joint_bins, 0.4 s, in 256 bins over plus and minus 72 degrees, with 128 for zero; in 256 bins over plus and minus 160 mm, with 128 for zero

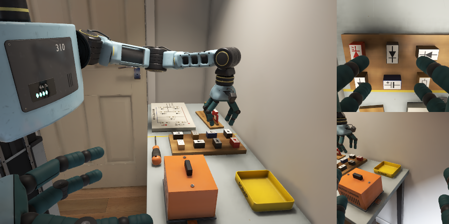R joints -12 5 45 140 -88 89 -133, 383 -258 256, 69 71 -17, 71 -70 -2, 112, tips 19 -66 131, 19 66 131, -19 66 131, -19 -66 131. L joints 70 47 -65 83 75 -99 49, 539 282 130, 0 0 -100, -96 -28 0, 53, tips 19 34 131, 19 -35 131, -19 -35 131, -19 35 131. Torso joints 703. Base. Camera 481 -428 435, -17 91 -37, 98 19 1

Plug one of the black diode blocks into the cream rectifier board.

128 128 128 128 128 128 128 255 128 128 128 128 128 128 128 128 128 128 128 128 119 127 125 124 123 139 126 83 128 123 128 128 133 128 128 133 128 128 123 128 128 128 128 128
